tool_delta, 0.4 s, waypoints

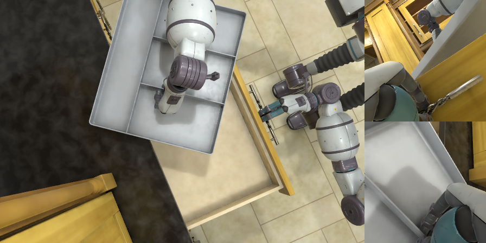R -60 1224 230, -30 84 46, -26 39 -88, 0, tips 24 49 152, 30 68 153, 6 67 152. L 310 1408 170, -79 50 -34, 46 87 19, 0, tips 22 -51 152, 30 -68 153, 5 -68 153. Camera 2196, 0 99 10, 100 0 0

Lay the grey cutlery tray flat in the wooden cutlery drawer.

R574521452490491474500t500529486i500481492m500498499 L498500494500500500500t503470486i499519492m501506497
